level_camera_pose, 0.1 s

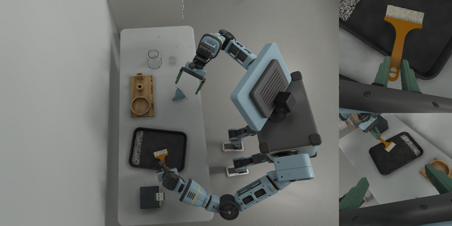R 81 1186 588, -40 68 -61, -88 -11 47, 110. L -40 1478 192, -16 91 39, 96 6 26, 21. Base. Camera 1562, -1 94 35, 100 1 0
R520797397460568439412489547110 L490869298484591539596506526021 B500500500

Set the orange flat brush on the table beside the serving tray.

L497866300493590543599504509000
